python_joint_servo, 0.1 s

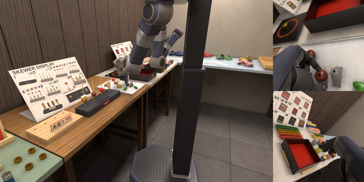R joints 98 3 26 121 45 -87 -47, 41 -560 253, 15 -31 -94, 40 -85 34, 96, tips 15 -12 123, 21 106 124, 4 106 125, -13 107 122, -28 104 102. L joints -42 37 -26 41 42 -45 -29, 331 -274 23, -17 -4 -98, -22 98 0, 13, tips 15 -26 124, 15 -64 125, 7 -44 65, -10 -41 58, -22 -40 52. Torso joints 690. Base. Camera 40 967 497, 16 -91 -39, -99 -17 -1
right.servo_j([1.719, 0.045, 0.450, 2.103, 0.793, -1.512, -0.814])
right.gripper.move(0.096)
right.move_thumb(0.015, -0.012, 0.123)
right.move_index(0.021, 0.106, 0.124)
right.move_middle(0.004, 0.106, 0.125)
right.move_ring(-0.013, 0.107, 0.122)
right.move_little(-0.028, 0.104, 0.102)
left.servo_j([-0.735, 0.643, -0.448, 0.721, 0.740, -0.789, -0.505])
left.gripper.move(0.013)
left.move_thumb(0.015, -0.026, 0.124)
left.move_index(0.015, -0.064, 0.125)
left.move_middle(0.007, -0.044, 0.065)
left.move_ring(-0.010, -0.041, 0.058)
left.move_little(-0.022, -0.040, 0.052)
torso.move(0.690)
base.move(0.000, 0.000, 0.000)

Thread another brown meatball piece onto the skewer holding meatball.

left.servo_j([-0.729, 0.640, -0.450, 0.747, 0.727, -0.808, -0.487])
left.gripper.move(0.000)
left.move_thumb(0.016, -0.039, 0.121)
left.move_index(0.017, -0.053, 0.122)
left.move_middle(0.007, -0.044, 0.064)
left.move_ring(-0.010, -0.041, 0.057)
left.move_little(-0.022, -0.041, 0.051)
